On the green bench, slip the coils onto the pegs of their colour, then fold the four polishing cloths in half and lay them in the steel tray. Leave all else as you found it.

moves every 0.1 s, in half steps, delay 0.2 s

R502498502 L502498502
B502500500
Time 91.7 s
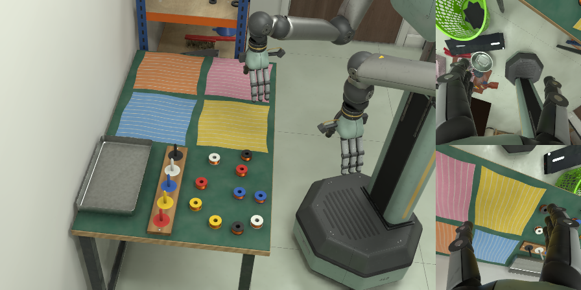C546 R541774594500600500528500404126t500425645i523574647m500574647r477574647e617745633 L599767509500600500471500596126t500576645i523426647m500426647r477426647e644665460

B507499499
B514498497
B521497496
B528497495
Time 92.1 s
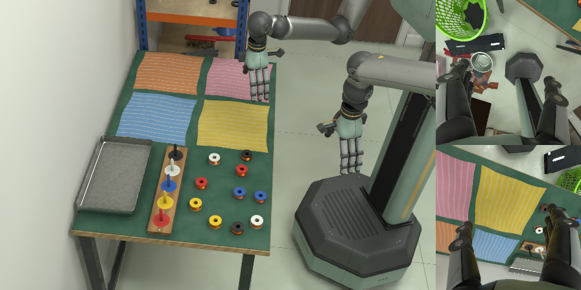C546 R539774594499600500528500404126t500425645i523574647m500574647r477574647e614745633 L596767509499600500472500596126t500576645i523426647m500426647r477426647e640665459

B534496494
R500500502 B540495492
B544495492
B548495491
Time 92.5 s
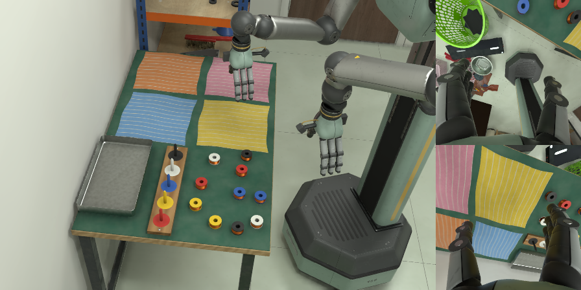C546 R523774594500600500526500403126t500425645i523574647m500574647r477574647e600744632 L579767508500600500473500596126t500576645i523426647m500426647r477426647e623665458

B551494490
B553493490
L500498504 B555493490
B555493490
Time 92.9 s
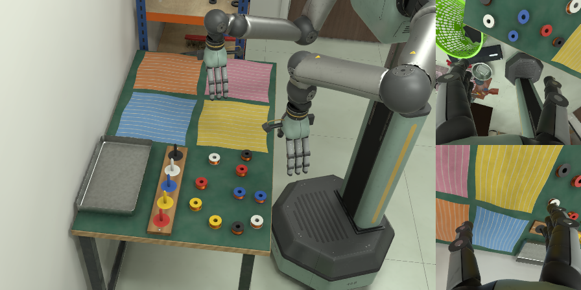C546 R501774595500600500523500403126t500425645i523574647m500574647r477574647e579745631 L555767507500600500476500597126t500576645i523426647m500426647r477426647e597665456

B555494490
B552494490
B551494490
B547494491
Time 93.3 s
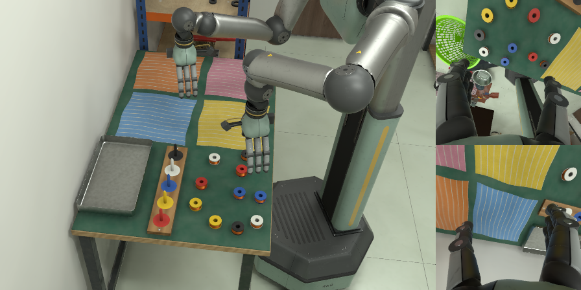C546 R477774597500600500520500402126t500425645i523574647m500574647r477574647e556745630 L527767507500600500479500598126t500576645i523426647m500426647r477426647e568665454

B543495492
B538496493
B533496494
B527497495
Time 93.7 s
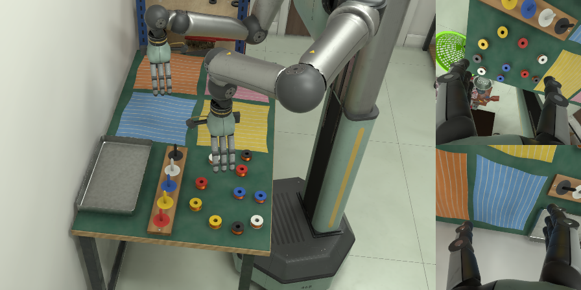C546 R457774599500600500517500402126t500425645i523574647m500574647r477574647e538745630 L506767508500600500482500598126t500576645i523426647m500426647r477426647e545665454

B520498496
B513498498
B506499499
hold
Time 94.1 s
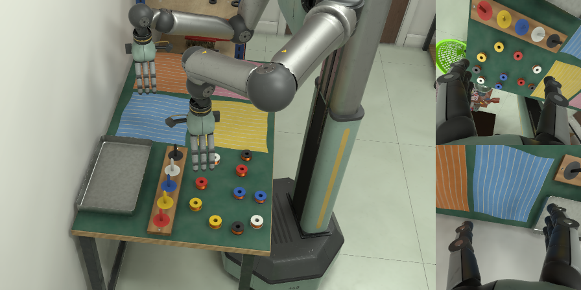C546 R448774600500600500516500401126t500425645i523574647m500574647r477574647e529745630 L495767509500600500483500599126t500576645i523426647m500426647r477426647e534665454

hold
hold
hold
hold
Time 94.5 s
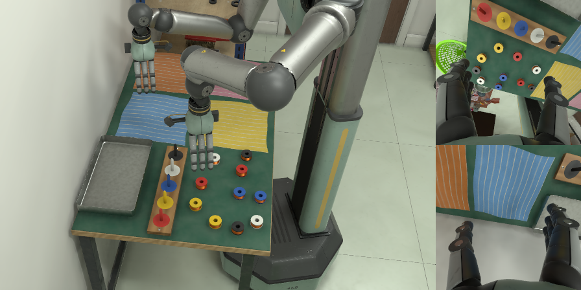C546 R449774600500600500516500401126t500425645i523574647m500574647r477574647e529745630 L496767509499600500483500599126t500576645i523426647m500426647r477426647e534665454

hold
hold
hold
hold
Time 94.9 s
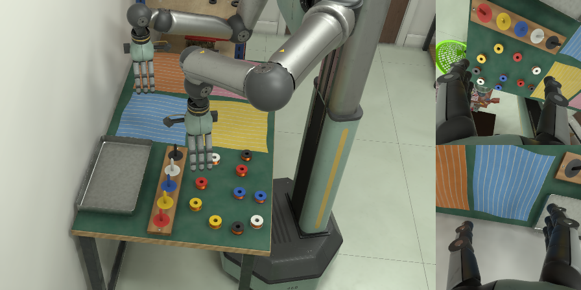C546 R448774600500600500516500401126t500425645i523574647m500574647r477574647e529745630 L495767509500600500483500599126t500576645i523426647m500426647r477426647e534665454

L502502502500496500500t500499500i500501500m500501500r500501500
L500508500500492500500t500496500i500504500m500504500r500504500
L500514498500486500500t500492500i500508500m500508500r500508500
L502518498500480500500t500490500i500510500m500510500r500510500
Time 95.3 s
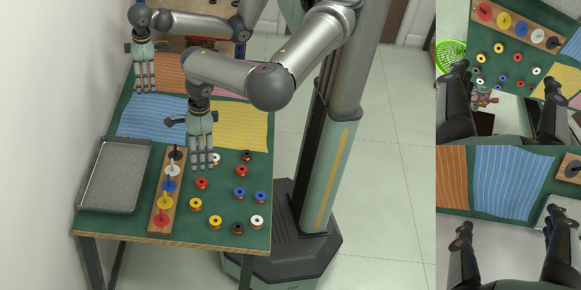C546 R448774600500600500516500401126t500425645i523574647m500574647r477574647e529745630 L495768508500600500481500598126t500575645i523427647m500427647r477427647e534666454

L502522496500476500500t500489500i500510500m500510500r500510500
L502526494500472500500t500491500i500510500m500510500r500510500
L504530494498470500500t500493500i500510500m500510500r500510500
L502530494498468500500t500494500i500511500m500511500r500511500
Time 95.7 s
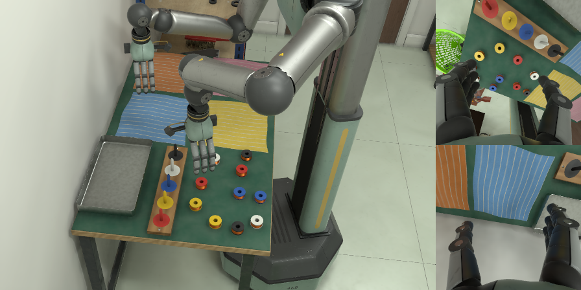C546 R448774600500600500516500401126t500425645i523574647m500574647r477574647e529745630 L495773507500600501463500593104t500562645i523440647m500440647r477440647e534669454

L502530494500468500500t500494500i500511500m500511500r500511500
L502530494500470502500t500493500i500511500m500511500r500511500
L502530494500470502500t500492499i500511500m500511500r500511500
L502530494500468500500t500491499i500510500m500510500r500510500
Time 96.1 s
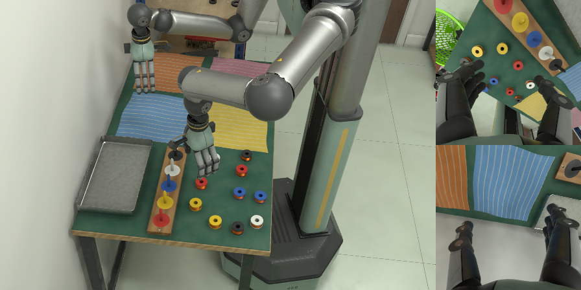C546 R448774600500600500516500401126t500425645i523574647m500574647r477574647e529745630 L495781505500600500442500581085t500556646i523453647m500453647r477453647e535673454

L502528494500468500500t500491500i500505500m500505500r500505500
L502530494498468500500t500490500i500503500m500503500r500503500
L502530494498468500500t500490500
L500530494500470502500t500495499i500505499m500505499r500505499
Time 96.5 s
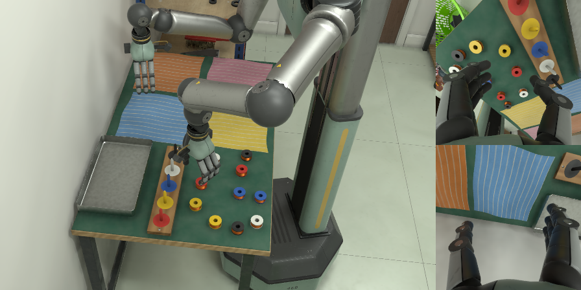C546 R448774600500600500516500401126t500425645i523574647m500574647r477574647e529745630 L495787503500600500425500567068t500548645i523461647m500461647r477461647e535677454

L502530494500470502500t500500499i500501500m500501500r500501500e498514504
L502530494500468500500t500499500
L502530494500468500500t500497500
L500530494500470500500
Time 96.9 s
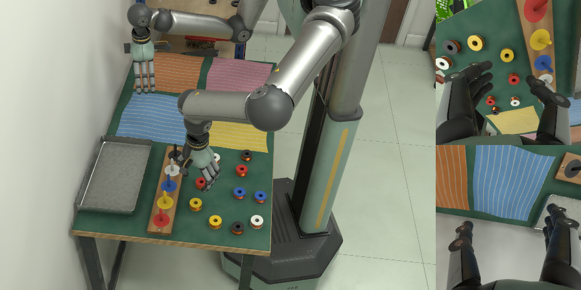C546 R448774600500600500516500401126t500425645i523574647m500574647r477574647e529745630 L495795501500600500410500544060t500542645i523464647m500464647r477464647e535681455

L502528494500470500500
L502526494500472500500t500499500
L502524496498476500500
L502518498498480502500
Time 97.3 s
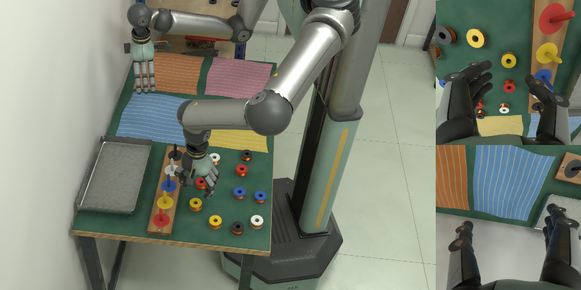C546 R448774600500600500516500401126t500425645i523574647m500574647r477574647e529745630 L495801499500600500403500525058t500539645i523463647m500463647r477463647e535684456

L502512498500486502500
L502506500500490500500
L502502500
hold
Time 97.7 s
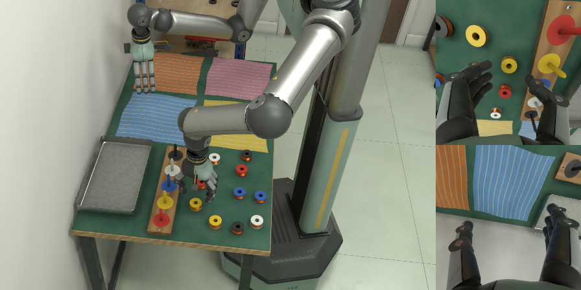C546 R448774600500600500516500401126t500425645i523574647m500574647r477574647e529745630 L495805498500600500401500510058t500539645i523463647m500463647r477463647e536688456

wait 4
L502496504
hold
hold
hold
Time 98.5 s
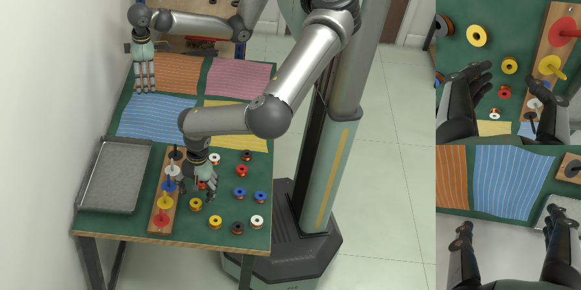C546 R448774600500600500516500401126t500425645i523574647m500574647r477574647e529745630 L495805498500600500400500510058t500539645i523463647m500463647r477463647e536688456

L502506502
L502516502
L502528502
L500536502
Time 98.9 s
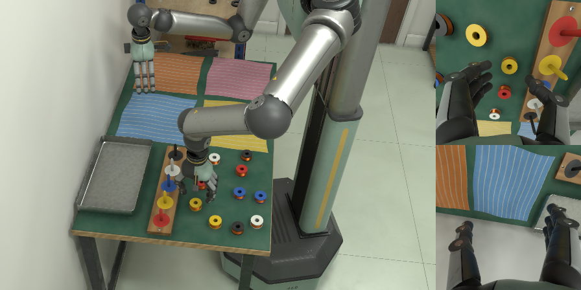C546 R448774600500600500516500401126t500425645i523574647m500574647r477574647e529745630 L495807498500600500400500510058t500539645i523463647m500463647r477463647e536689457

L502538500
L502536500
L502528502
L500518502
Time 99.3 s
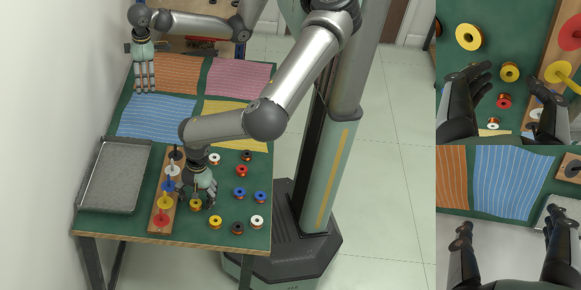C546 R448774600500600500516500401126t500425645i523574647m500574647r477574647e529745630 L495816498500600500401500510058t500539645i523463647m500463647r477463647e534693460

hold
hold
hold
Lt500498500i500502500m500502500r500502500
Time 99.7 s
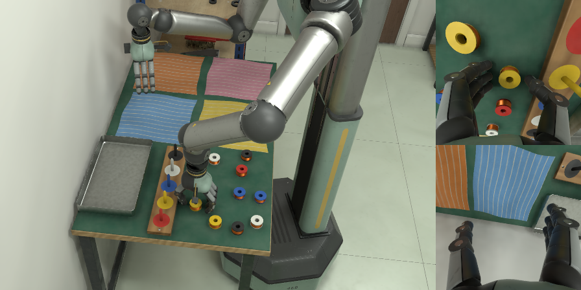C546 R448774600500600500516500401126t500425645i523574647m500574647r477574647e529745630 L495818498500600500401500510058t500539645i523463647m500463647r477463647e534695460

Lt500495500i500505500m500505500r500505500
hold
Lt500495500i500505500m500505500r500505500
Lt500495500i500505500m500505500r500505500
Lt500495500i500506500m500506500r500506500
Lt500495500i500506500m500506500r500506500
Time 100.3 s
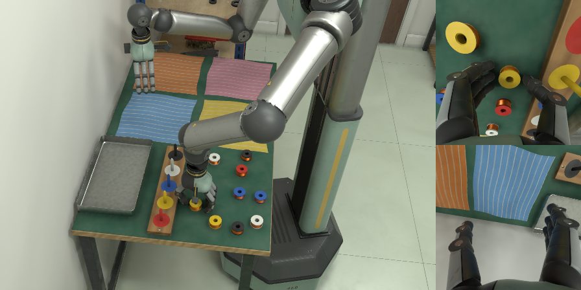C546 R448774600500600500516500401126t500425645i523574647m500574647r477574647e529745630 L495818498500600500401500510048t500534645i523468647m500468647r477468647e534695460

Lt500495500i500506500m500506500r500506500
Lt500495500i500506500m500506500r500506500
Lt500495500i500506500m500506500r500506500
Lt500501500i500506500m500506500r500506500
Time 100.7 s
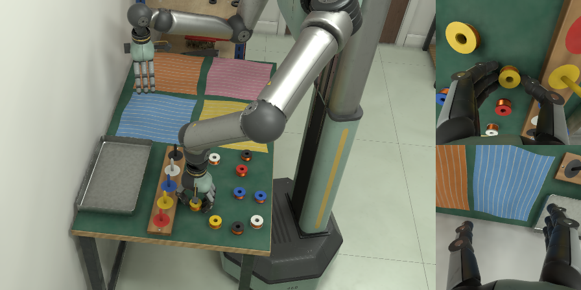C546 R448774600500600500516500401126t500425645i523574647m500574647r477574647e529745630 L495818498500600500401500510036t500529645i523475647m500475647r477475647e534695460

Lt500501500i500506500m500501500r500506500
Li500506500m500500499r500506500
Li500506500r500506500
Li500506500r500506500
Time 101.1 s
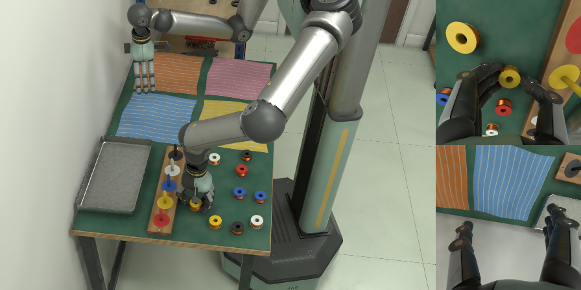C546 R448774600500600500516500401126t500425645i523574647m500574647r477574647e529745630 L495818498500600500401500510034t500529645i523482647m500477648r477482647e534695460

Li500506500r500506500
Li500506500r500506500
Li500506500r500506500
Li500507499r500506499
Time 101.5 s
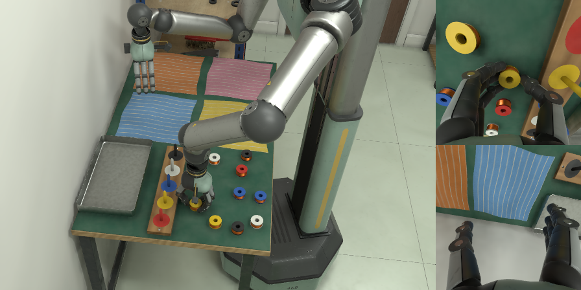C546 R448774600500600500516500401126t500425645i523574647m500574647r477574647e529745630 L495818498500600500400500510035t500529645i523489647m500476647r477489647e534695460

Lt500496499i500502499m500502500r500502499
Lt500492498i500503498m500504499r500502498
Lt500489498i500503498m500505499r500503498
Lt500491498
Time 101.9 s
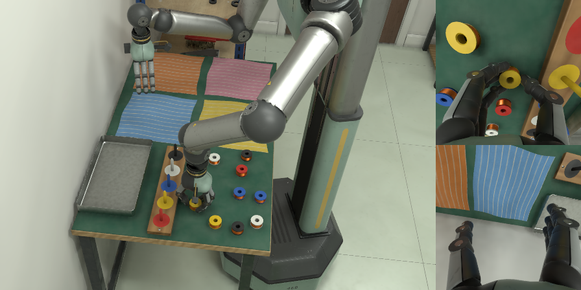C546 R448774600500600500516500401126t500425645i523574647m500574647r477574647e529745630 L495818498500600500401500510034t500529645i523493647m500477647r477493647e534695460

L502498502t500491498i500504498m500506499r500504498
hold
hold
L502486502r500504499
L502472502
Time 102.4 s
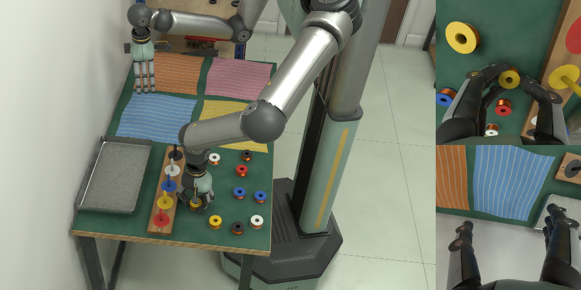C546 R448774600500600500516500401126t500425645i523574647m500574647r477574647e529745630 L495818498500600500401500510032t500527645i523494646m500477647r477494646e534695460

L500454502e501472488
L498438502e503464484
L484426501e499462488
L466426500t500490497m500508497r500504498e488464497
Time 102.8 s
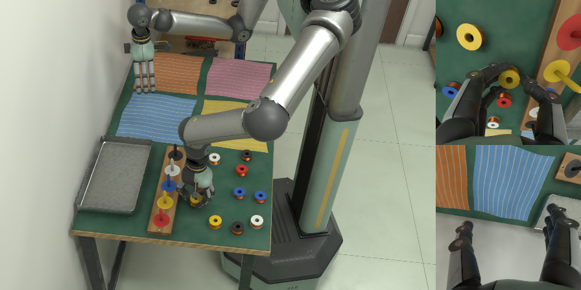C546 R448774600500600500516500401126t500425645i523574647m500574647r477574647e529745630 L495809498500600500401500510032t500527645i523494646m500477647r477494646e535689457

L440448502t500489497i500504499r500505498e469478514
L424478501t500487496i500505498m500509497e456494529
L424494503502500500500e452500535
L436500502
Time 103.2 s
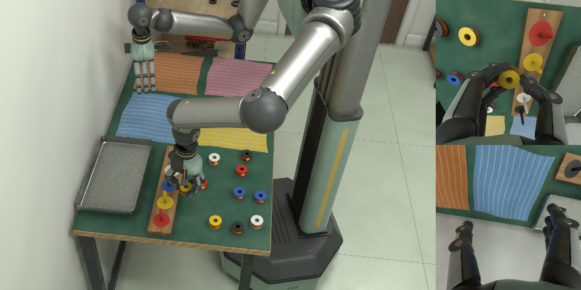C546 R448774600500600500516500401126t500425645i523574647m500574647r477574647e529745630 L483798498500600500400500510031t500527645i523494646m500478646r477494646e530684459

L458500501
L474498502t500490497i500503499m500508498r500504498
L490498503t500492498i500502499m500507498r500503499
L498498502t500491498i500503499
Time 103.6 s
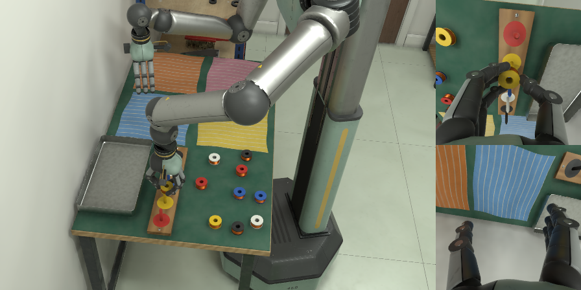C546 R448774600500600500516500401126t500425645i523574647m500574647r477574647e529745630 L472799498500600501400500510031t500526645i523494646m500478646r477494646e524685464

Lt500490497m500508498
Lt500488496i500504498r500505498
Lm500509497
L500506502
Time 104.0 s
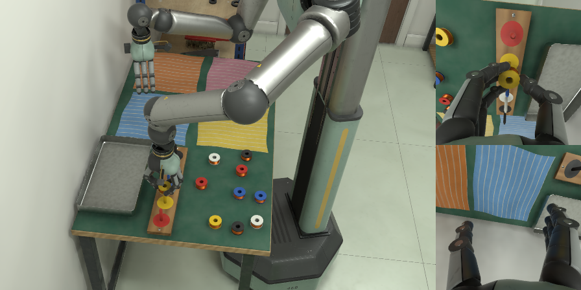C546 R448774600500600500516500401126t500425645i523574647m500574647r477574647e529745630 L471799498500600501400500510031t500526645i523494646m500477647r477494646e523685465

L498514502
L500522502
L502528502
L502532502
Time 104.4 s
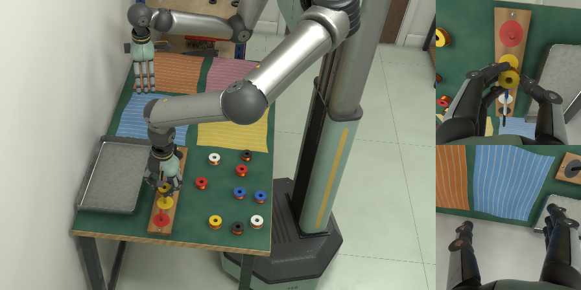C546 R448774600500600500516500401126t500425645i523574647m500574647r477574647e529745630 L471802498500600501400500510031t500526644i523494646m500477646r477494646e523687466

L502530502
L502530502
L502528502
L502524502
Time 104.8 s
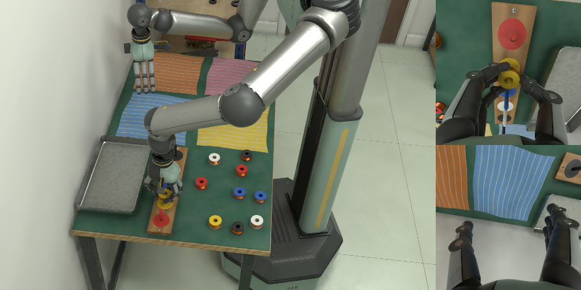C546 R448774600500600500516500401126t500425645i523574647m500574647r477574647e529745630 L471810498500600501400500510031t500526644i523494646m500477646r477494646e522691469

L502520504
hold
L502500502
hold
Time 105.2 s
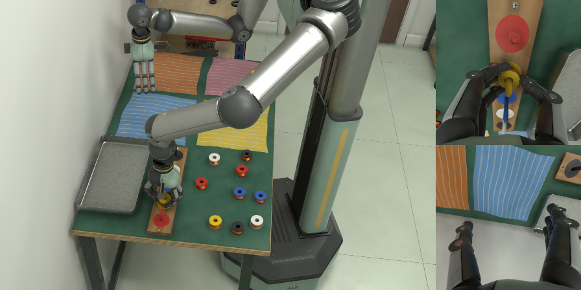C546 R448774600500600500516500401126t500425645i523574647m500574647r477574647e529745630 L471814498500600501401500510031t500526644i523494646m500477646r477494646e521694471

hold
Lt500491498i500503499m500507498r500504498
Lt500497500i500501500m500503500r500501500
Lt500501500i500499500m500499500r500499500
hold
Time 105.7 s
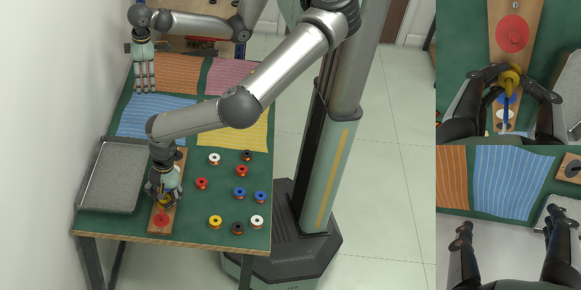C546 R448774600500600500516500401126t500425645i523574647m500574647r477574647e529745630 L471814498500600501400500510032t500527645i523494646m500477646r477494646e521694471

Li500499500m500499500r500499500
Lt500501500i500498500m500499500r500498500
Lt500503500i500496500m500497500r500496500
Lt500507500i500489500m500493500r500490500
L502498502t500510500i500482500m500488500r500483500
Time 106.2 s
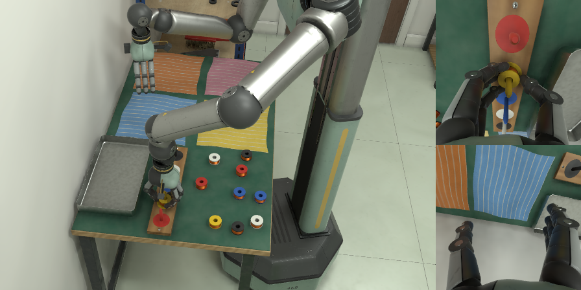C546 R448774600500600500516500401126t500425645i523574647m500574647r477574647e529745630 L471814498500600501400500510036t500529645i523491646m500474647r477492646e521694471

Lt500512500i500475499m500489500r500476499
Lt500512500i500477500m500490500r500475499
Lt500508500i500487500m500495500r500485500
Lt500504500i500495501m500498500
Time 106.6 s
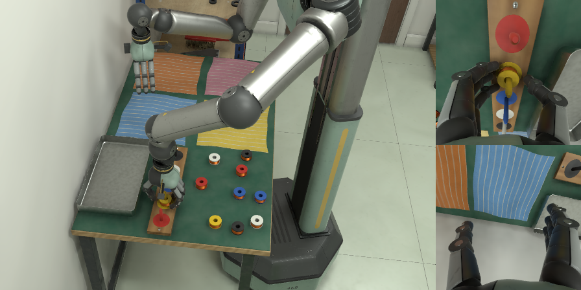C546 R448774600500600500516500401126t500425645i523574647m500574647r477574647e529745630 L471814498500600501400500510059t500540645i523468646m500463647r477469646e521694471

Lt500501500m500501500r500499501
Lt500498500m500502500
hold
Lt500497500m500502500
Lt500497500
Lt500497500
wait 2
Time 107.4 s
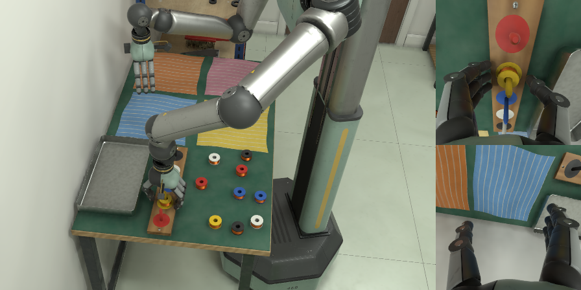C546 R448774600500600500516500401126t500425645i523574647m500574647r477574647e529745630 L471814498500600501400500510059t500540645i523463647m500463647r477463647e521694471

hold
L502486502
L502472502
L500454502
L502438504
L515428511
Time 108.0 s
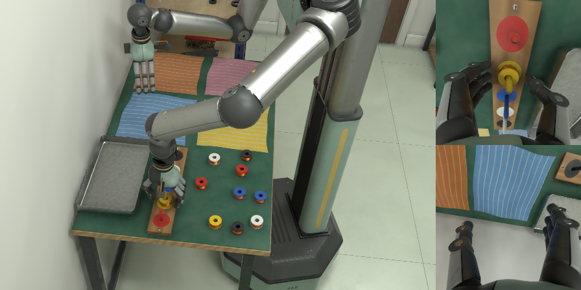C546 R448774600500600500516500401126t500425645i523574647m500574647r477574647e529745630 L471810498500600501400500510058t500539645i523463647m500463647r477463647e522691468

L529430522
L549460539
L568494554498500498500
L576510559e502510502
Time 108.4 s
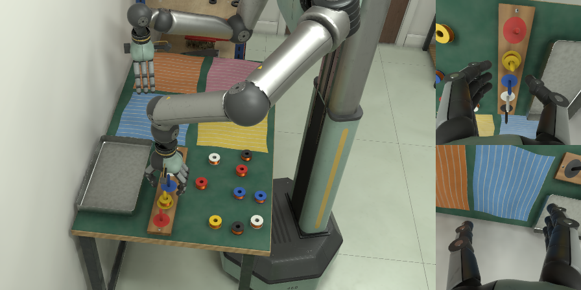C546 R448774600500600500516500401126t500425645i523574647m500574647r477574647e529745630 L475796501499600501400499510058t500539645i523463647m500463647r477463647e526685463

L574514557
L568524554
L559538546
L540548531
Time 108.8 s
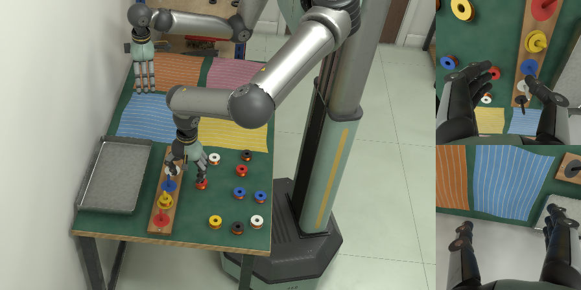C546 R448774600500600500516500401126t500425645i523574647m500574647r477574647e529744630 L491799514500600500400500510058t500539645i523463647m500463647r477463647e527688463

L525556520
L513556509
L504552504
L500538502
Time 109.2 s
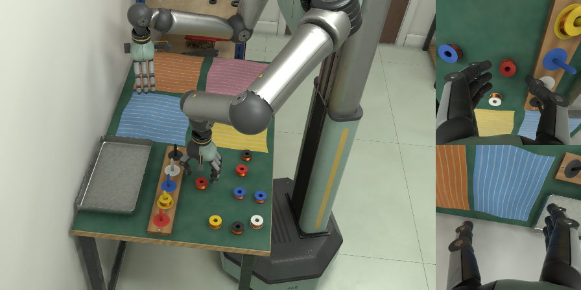C546 R448774600500600500516500401126t500425645i523574647m500574647r477574647e529744630 L499810520500600500400500510058t500539645i523463647m500463647r477463647e527696467

L502526500
L502510502
hold
hold
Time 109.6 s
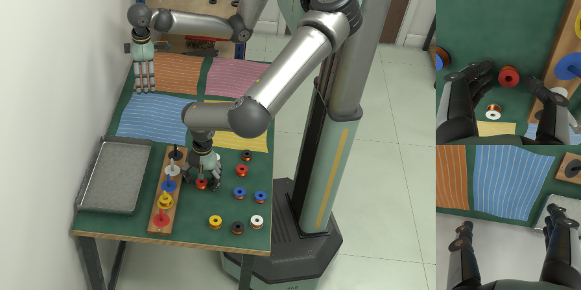C546 R448774600500600500516500401126t500425645i523574647m500574647r477574647e529744630 L499818519500600500400500510058t500539645i523463647m500463647r477463647e527700469

hold
Lt500498500i500502500m500502500r500502500
Lt500495500i500505500m500505500r500505500
Li500505500m500505500r500505500
Lt500495500i500505500m500505500r500505500
Lt500495500i500505500m500505500r500505500
